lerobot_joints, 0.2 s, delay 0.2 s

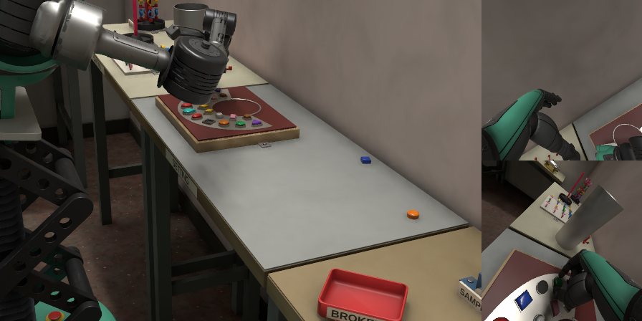R joints 76 14 -77 83 76 -56 -14, 495 135 45, 1 3 -100, 22 98 3, 9, tips 15 30 124, 15 64 125, 6 44 69, -10 41 61, -22 40 55. L joints 104 29 -56 86 60 -103 45, 587 119 371, 0 0 -100, -100 0 0, 96, tips 15 12 123, 21 -106 124, 4 -106 125, -13 -107 122, -28 -104 102. Torso joints 217. Base. Camera -35 -1288 563, 37 83 -42, 92 -39 3
{"right_j1.pos": 76.3, "right_j2.pos": 14.0, "right_j3.pos": -77.3, "right_j4.pos": 82.9, "right_j5.pos": 76.2, "right_j6.pos": -55.7, "right_j7.pos": -14.2, "right_grip.pos": 9, "right_thumb_x.pos": 14.8, "right_thumb_y.pos": 30.3, "right_thumb_z.pos": 123.6, "right_index_x.pos": 15.5, "right_index_y.pos": 64.1, "right_index_z.pos": 124.6, "right_middle_x.pos": 6.4, "right_middle_y.pos": 43.6, "right_middle_z.pos": 68.6, "right_ring_x.pos": -9.6, "right_ring_y.pos": 41.1, "right_ring_z.pos": 61.0, "right_little_x.pos": -21.7, "right_little_y.pos": 40.4, "right_little_z.pos": 55.4, "left_j1.pos": 103.6, "left_j2.pos": 29.3, "left_j3.pos": -56.0, "left_j4.pos": 85.9, "left_j5.pos": 60.2, "left_j6.pos": -102.8, "left_j7.pos": 44.7, "left_grip.pos": 100, "left_thumb_x.pos": 15.1, "left_thumb_y.pos": 12.0, "left_thumb_z.pos": 123.1, "left_index_x.pos": 21.1, "left_index_y.pos": -105.7, "left_index_z.pos": 124.2, "left_middle_x.pos": 4.0, "left_middle_y.pos": -106.2, "left_middle_z.pos": 125.3, "left_ring_x.pos": -12.5, "left_ring_y.pos": -106.9, "left_ring_z.pos": 121.5, "left_little_x.pos": -28.1, "left_little_y.pos": -104.4, "left_little_z.pos": 102.2, "t1.pos": 216.5, "forward.pos": 0.0, "left.pos": 0.0, "turn_left.pos": 0.0}

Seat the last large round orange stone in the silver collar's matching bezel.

{"right_j1.pos": 78.1, "right_j2.pos": 20.3, "right_j3.pos": -76.2, "right_j4.pos": 89.3, "right_j5.pos": 75.4, "right_j6.pos": -57.1, "right_j7.pos": -8.0, "right_grip.pos": 20, "right_thumb_x.pos": 14.8, "right_thumb_y.pos": 22.3, "right_thumb_z.pos": 123.6, "right_index_x.pos": 14.5, "right_index_y.pos": 70.5, "right_index_z.pos": 125.6, "right_middle_x.pos": 6.4, "right_middle_y.pos": 43.6, "right_middle_z.pos": 70.6, "right_ring_x.pos": -9.6, "right_ring_y.pos": 41.1, "right_ring_z.pos": 63.0, "right_little_x.pos": -21.7, "right_little_y.pos": 40.4, "right_little_z.pos": 57.4, "left_j1.pos": 103.6, "left_j2.pos": 29.2, "left_j3.pos": -56.0, "left_j4.pos": 85.9, "left_j5.pos": 60.2, "left_j6.pos": -102.7, "left_j7.pos": 44.8, "left_grip.pos": 100, "left_thumb_x.pos": 15.1, "left_thumb_y.pos": 12.0, "left_thumb_z.pos": 123.1, "left_index_x.pos": 21.1, "left_index_y.pos": -105.7, "left_index_z.pos": 124.2, "left_middle_x.pos": 4.0, "left_middle_y.pos": -106.2, "left_middle_z.pos": 125.3, "left_ring_x.pos": -12.5, "left_ring_y.pos": -106.9, "left_ring_z.pos": 121.5, "left_little_x.pos": -28.1, "left_little_y.pos": -104.4, "left_little_z.pos": 102.2, "t1.pos": 217.1, "forward.pos": 0.0, "left.pos": 0.0, "turn_left.pos": 0.0}
